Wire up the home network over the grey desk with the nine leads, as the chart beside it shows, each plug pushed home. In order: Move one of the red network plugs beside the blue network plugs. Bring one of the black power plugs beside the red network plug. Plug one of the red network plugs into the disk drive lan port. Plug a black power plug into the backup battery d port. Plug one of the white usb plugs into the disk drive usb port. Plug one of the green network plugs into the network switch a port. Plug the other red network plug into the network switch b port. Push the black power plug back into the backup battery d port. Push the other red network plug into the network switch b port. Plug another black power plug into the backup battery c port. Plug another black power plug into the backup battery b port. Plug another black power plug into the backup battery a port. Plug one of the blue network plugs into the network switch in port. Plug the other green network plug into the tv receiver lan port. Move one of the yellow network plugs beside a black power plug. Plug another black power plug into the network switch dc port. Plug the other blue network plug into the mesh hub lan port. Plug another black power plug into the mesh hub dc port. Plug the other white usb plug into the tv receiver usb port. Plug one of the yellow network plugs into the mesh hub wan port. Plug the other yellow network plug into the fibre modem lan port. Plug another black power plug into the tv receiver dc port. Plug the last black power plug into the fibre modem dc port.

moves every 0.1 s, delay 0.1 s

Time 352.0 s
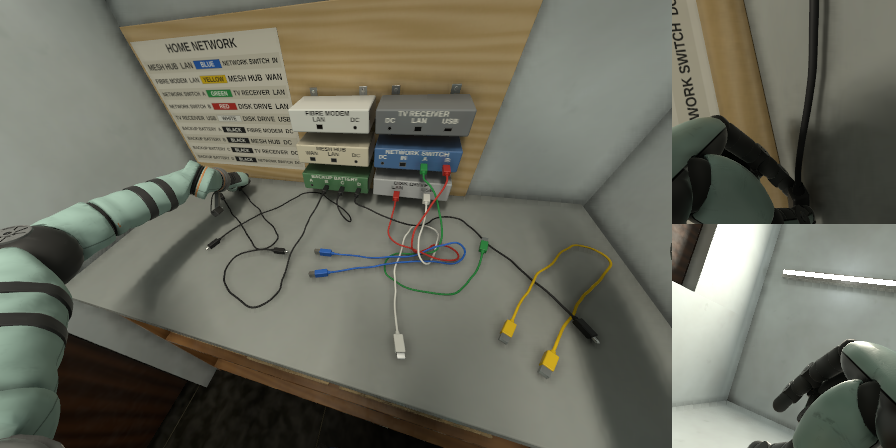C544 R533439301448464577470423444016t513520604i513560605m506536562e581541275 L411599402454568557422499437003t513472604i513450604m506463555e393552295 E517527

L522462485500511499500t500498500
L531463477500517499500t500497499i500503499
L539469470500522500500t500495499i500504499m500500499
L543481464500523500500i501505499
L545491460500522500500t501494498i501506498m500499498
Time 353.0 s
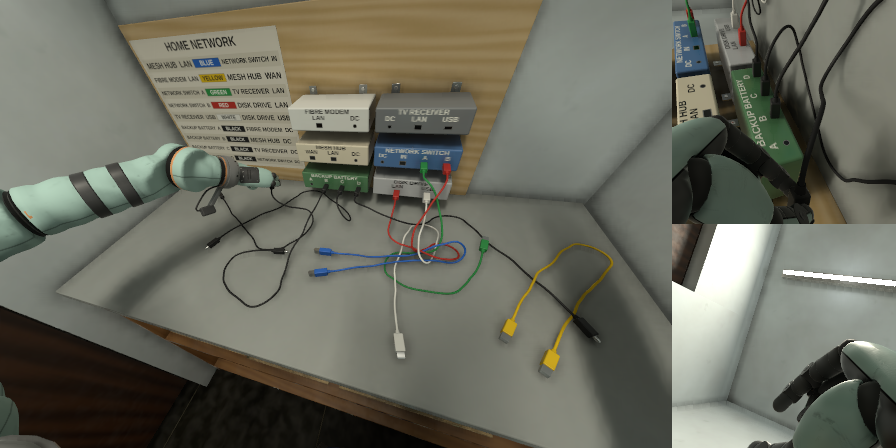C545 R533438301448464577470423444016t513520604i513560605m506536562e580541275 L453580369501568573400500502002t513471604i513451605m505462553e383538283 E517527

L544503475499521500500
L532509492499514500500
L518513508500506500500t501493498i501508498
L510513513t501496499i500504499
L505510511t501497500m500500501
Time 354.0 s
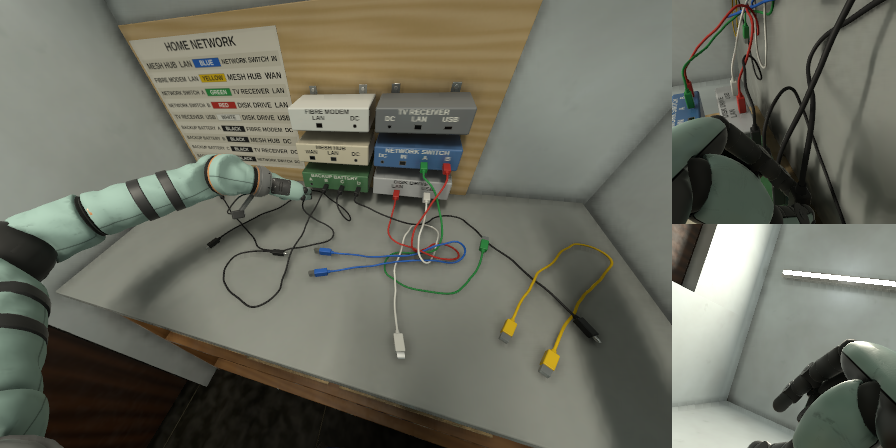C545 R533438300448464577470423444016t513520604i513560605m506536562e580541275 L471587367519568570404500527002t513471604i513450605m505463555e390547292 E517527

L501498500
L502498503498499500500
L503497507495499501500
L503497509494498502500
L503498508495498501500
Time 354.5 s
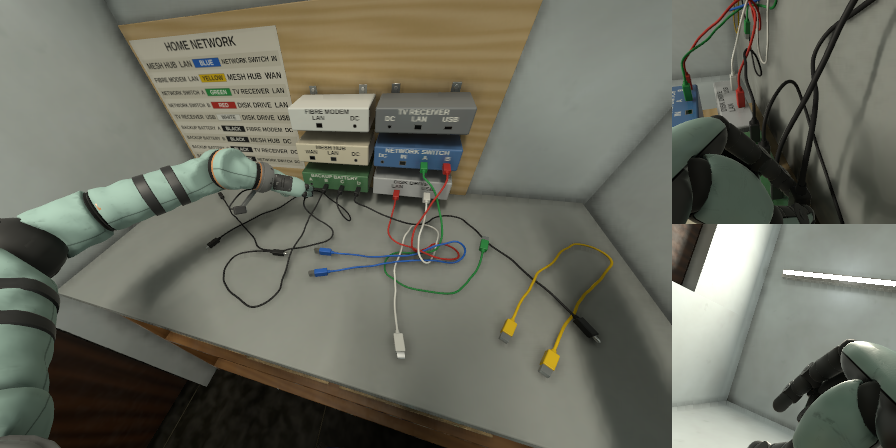C545 R533438301448464577470423444016t513520604i513560605m506536562e580541275 L472587369518572567403500525002t513471604i513450605m505463556e392547294 E517527

L502498506497499501500
L503497505
L502497503
L501498502
L501498501
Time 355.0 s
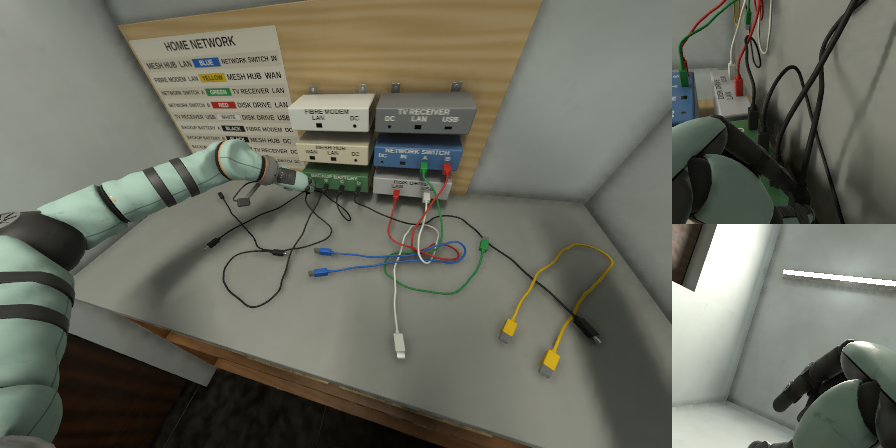C545 R533438300448464577470423444016t513520604i513560605m506536562e580541275 L473587373516575564403500524002t513471604i513450605m505463556e396548297 E517527

L502498501
L501498502
L501498502i501505498
Lt500496499i501506498
Li500505498
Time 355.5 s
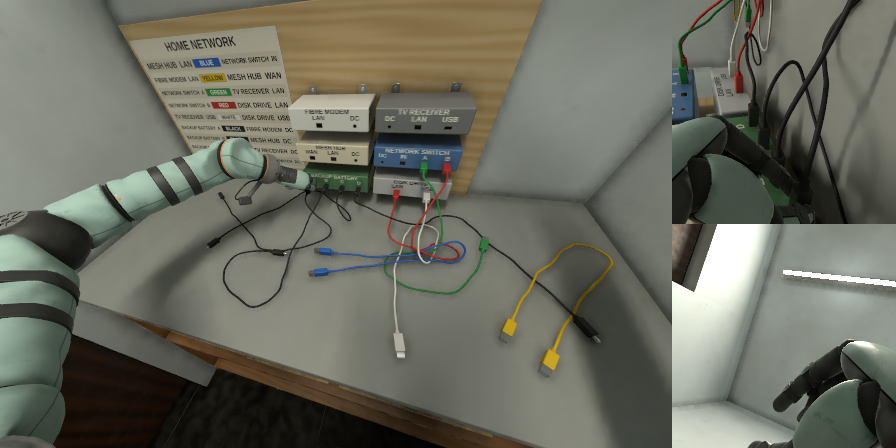C545 R533438301448464577470423444016t513520604i513560605m506536562e580541275 L473587374516575564403500524002t513471604i514450605m505463556e397548298 E517527

Li500505498
Lt499494498i501506498m500500499
L500498500t500491497i502509497
L500498501t500485494i503515494
L500498502t500481492i503519491m500500498
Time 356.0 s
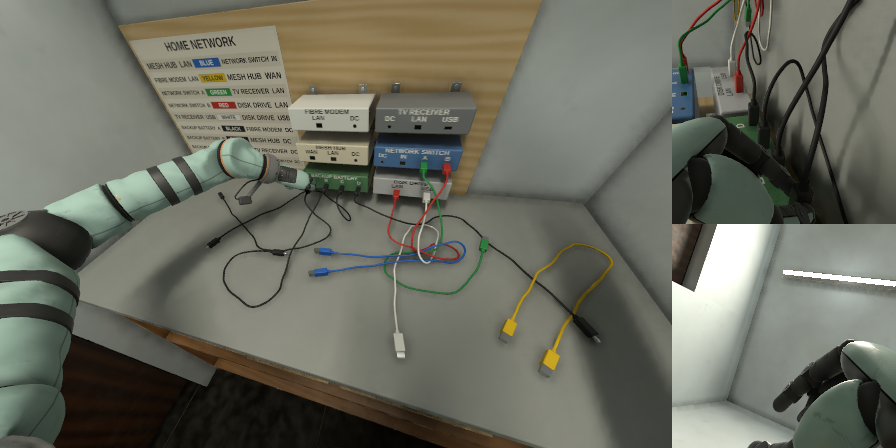C545 R533438301448464577470423444016t513520604i513560605m506536562e580541275 L473587374516575564403500524001t514471604i514451605m505462555e397548298 E517527

L501498503t501481492
L501498503t501482493i502519491
L501498503
L502499504
hold
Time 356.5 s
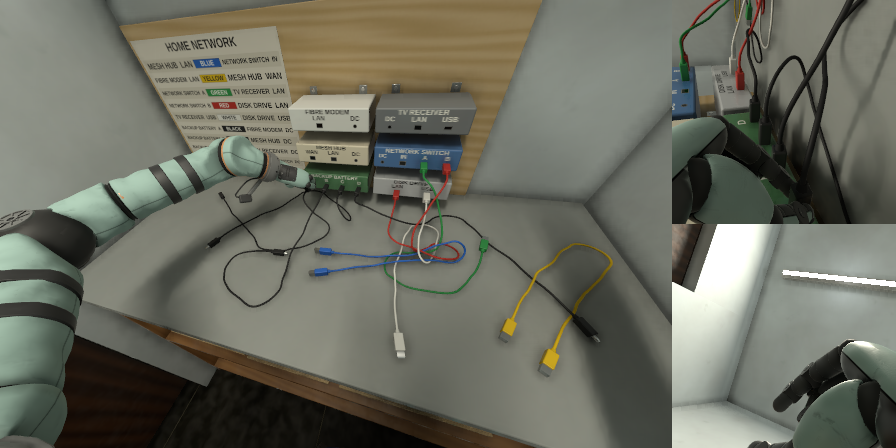C544 R533438301448463577470423444016t513520604i513560605m506536562e580541276 L473587376516575564403500524000t513470604i513452604m505463553e398549299 E517527

hold
hold
L501500504t501479491i504520491
L501500505
L501500505
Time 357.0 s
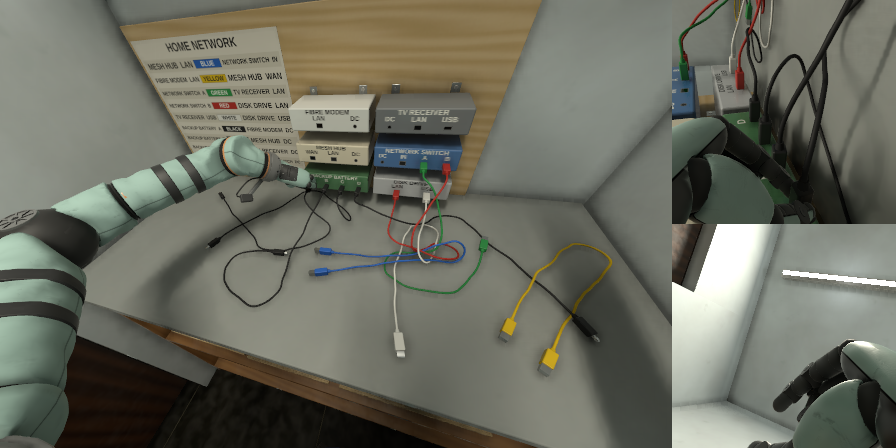C544 R533438301448463577470423444016t513520604i513560605m506536562e580541276 L474587376516575564403500524000t514470604i514452604m505463553e399549300 E517527

L501501506t500479491
L501501507
hold
L501500504
hold
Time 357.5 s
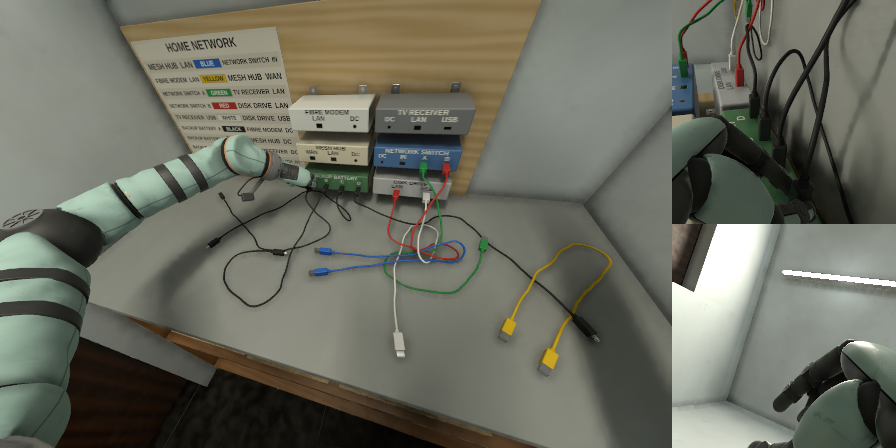C544 R533439301448463577470423444016t513520604i513560605m506536562e580541276 L474587377516575564403500524000t515470604i513451604m505463553e399549300 E517527

hold
hold
L500500501t498479491i504521490
L500499499
L500499498
L500498496
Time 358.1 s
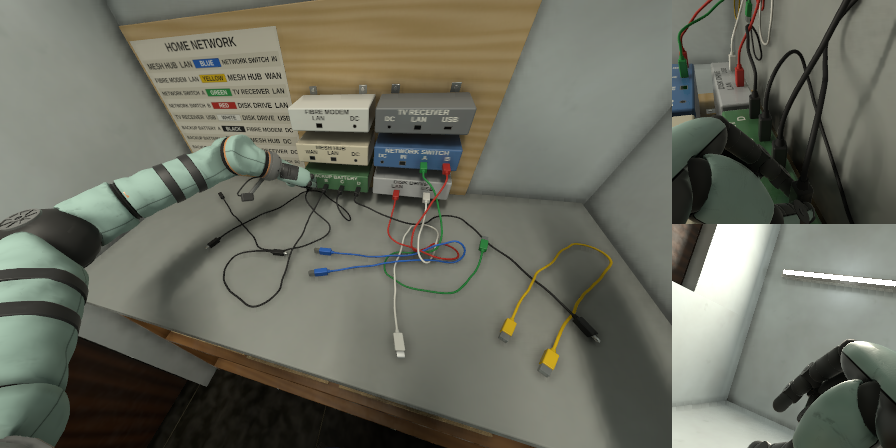C545 R533439301448464577470423444016t513520604i513560605m506536562e580541276 L474587377516575564403500524000t514470604i514451604m505463553e399549300 E517527

hold
L501498497
hold
Lt500482493i503519492
Lt500486495i502515494
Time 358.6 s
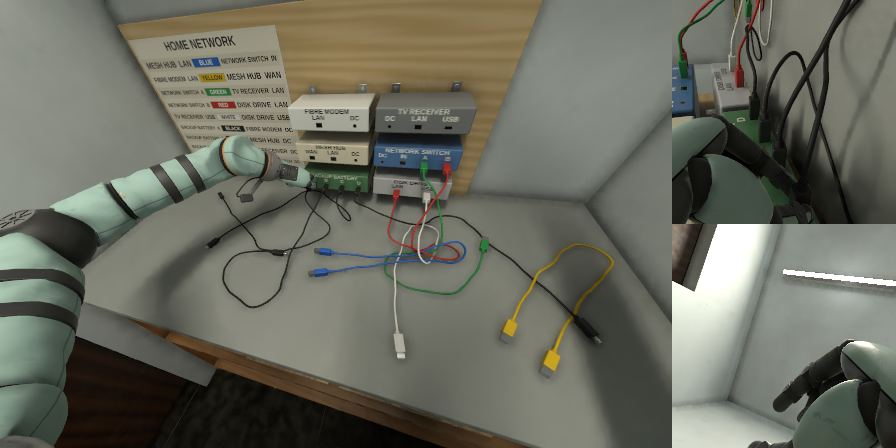C545 R533438300448464577470423444016t513520604i513560605m506536562e580541275 L474587376516575564403500524000t513470604i514451604m505463553e398548299 E517527

Lt500495498i500505498
Lt500501500i500499500
Li500499500
Lt500501500i500498500
Lt500502500i500498500
Lt500506500i500494500m500500501
Lt501508500i500493500m500501504
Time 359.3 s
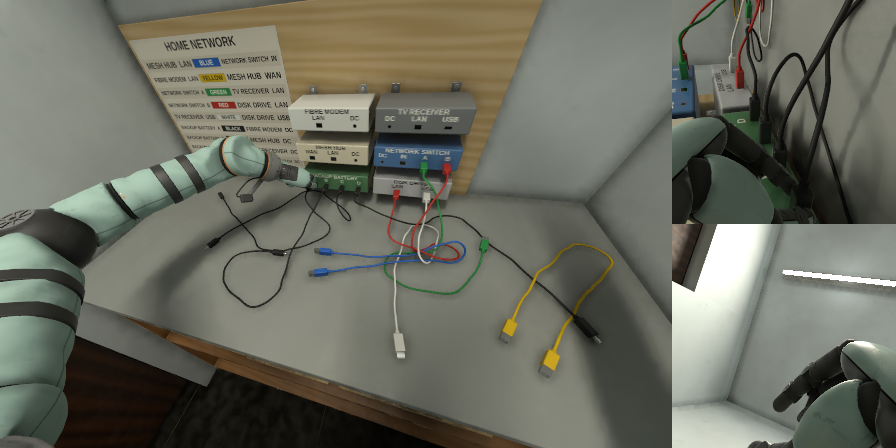C545 R533438300448464577470423444016t513520604i513560605m506536562e580541275 L474587376516575564403500524006t512473604i513448605m505463553e398548299 E517527

hold
Lt500503500i499497500m500501506
L500497498m500500505
L500491495m500500504
L499484491
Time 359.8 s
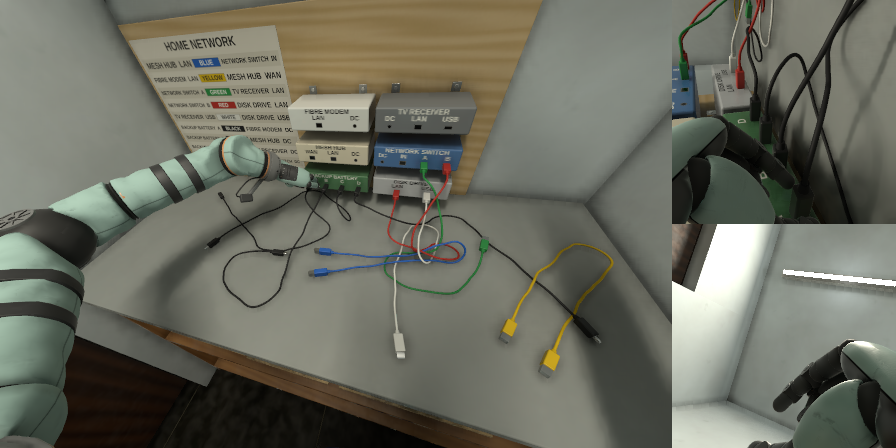C545 R533438300448464577470423444016t513520604i513560605m506536562e580541275 L473586375516575564403500524015t513480604i513441605m505464560e398548298 E517527

L496479483m500500502
L493476476
L494479478
L496486483
L499493491
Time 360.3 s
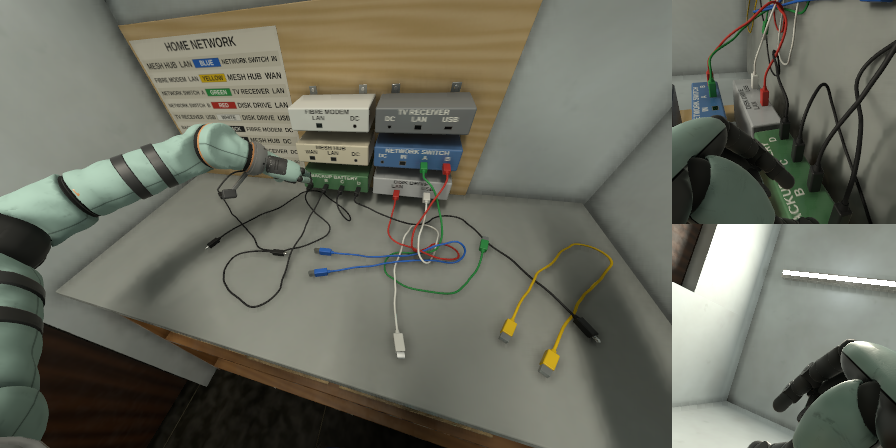C545 R533438300448463577470423444016t513520604i513560605m506536562e580541275 L471576366516574565403500524015t513480604i513441605m505464562e392542293 E517527

L500497497
hold
hold
L500488496
L499477493
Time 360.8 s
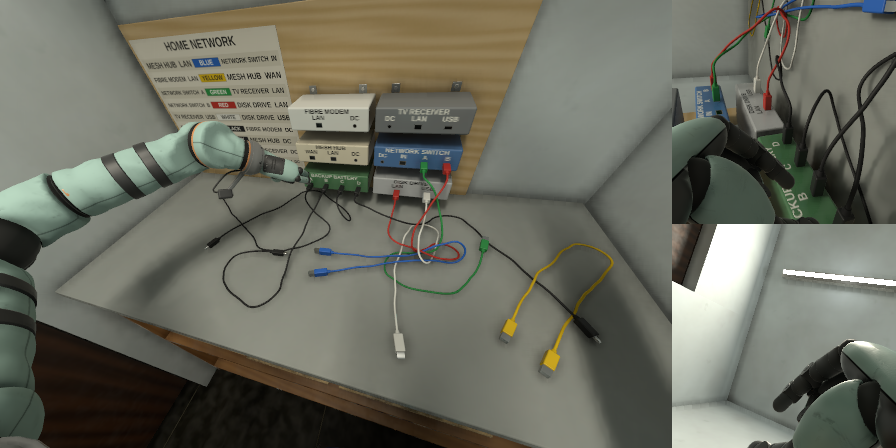C545 R533438301448464577470423444016t513520604i513560605m506536562e580541275 L470575365516575564403500524015t513480604i513441605m505464562e390541292 E517527

L498465490
L497457486
L495454477
L492455469
L490461462
